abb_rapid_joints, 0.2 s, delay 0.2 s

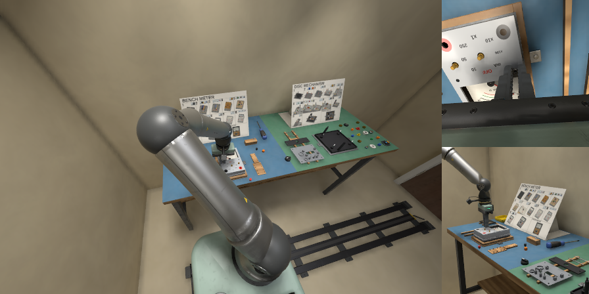R joints -48 45 -60 122 55 47 141, 467 6 75, 0 0 -100, 12 99 0, 8. Torso joints 518. Base. Head -14 48. Camera 9 131 727, 64 -16 -75, -24 -97 0
MoveAbsJ [-48.2,44.5,-59.5,121.5,55.2,47.5,140.7], vmax, fine, tool0;
g_MoveTo 7.8;
Set_torso [518.3];
Set_base [0.0,0.0,0.0];
Set_head [-14.0,48.4];

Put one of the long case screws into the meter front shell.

MoveAbsJ [-48.1,44.6,-59.4,121.6,55.5,47.4,141.1], vmax, fine, tool0;
g_MoveTo 22.8;
Set_base [0.0,-0.2,0.0];
